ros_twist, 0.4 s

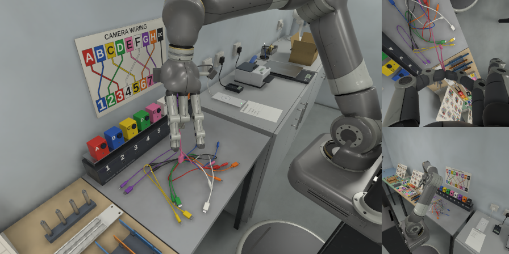R 400 421 1195, -3 15 -99, -93 36 8, 0, tips 0 -12 159, 30 108 170, 0 8 161, -30 94 177. Base. Camera 1 725 1558, 59 -54 -60, -67 -75 1

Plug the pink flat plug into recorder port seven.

twist: {linear: {x: -0.028, y: 0.121, z: -0.038}, angular: {x: 0.20, y: -0.07, z: 0.04}}
gripper: {position: 0.000}
thumb: {thumb_x: 0.000, thumb_y: 0.000, thumb_z: 0.000}
index: {index_x: 0.000, index_y: 0.000, index_z: 0.000}
middle: {middle_x: 0.000, middle_y: 0.000, middle_z: 0.000}
ring: {ring_x: 0.000, ring_y: 0.000, ring_z: 0.000}
cmd_vel: {linear: {x: 0.000, y: 0.000}, angular: {z: 0.000}}
